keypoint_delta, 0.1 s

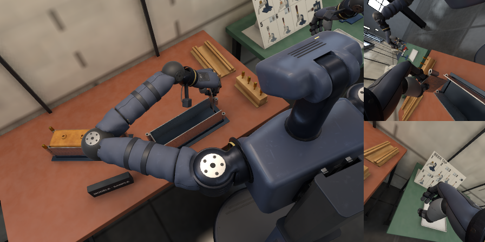R 433 735 846, -1 100 0, -38 0 93, 21, tips 15 29 124, 21 65 125, 4 65 125, -13 65 122, -27 67 109. L 6 782 640, 4 96 27, -98 9 -16, 0, tips 15 -41 124, 24 -52 125, 6 -52 125, -10 -43 56, -22 -42 51. Base. Camera 946, -11 83 55, 99 13 0

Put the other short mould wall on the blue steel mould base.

R500500500502500496498500504t500500500i500500500r500500500l500499500 L499509499503500502502500503t505462477i494522488m499519488r500500500l500500500 B500500500
